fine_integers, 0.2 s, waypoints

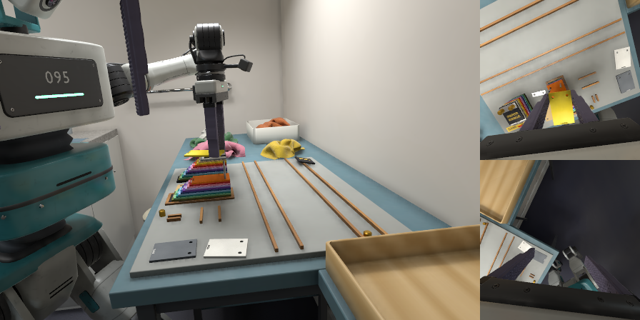R 370 -180 278, 0 0 -100, -71 -71 0, 128. L 343 239 137, -1 -1 -100, 16 -99 1, 55. Base. Camera 634 -414 294, -33 91 -26, 95 32 -7
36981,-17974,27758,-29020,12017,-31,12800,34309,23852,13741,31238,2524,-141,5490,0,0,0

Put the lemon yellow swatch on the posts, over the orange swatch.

36982,-17985,27754,-29023,12019,-35,12800,34083,24533,12541,30778,6189,-33,4599,-6,0,0
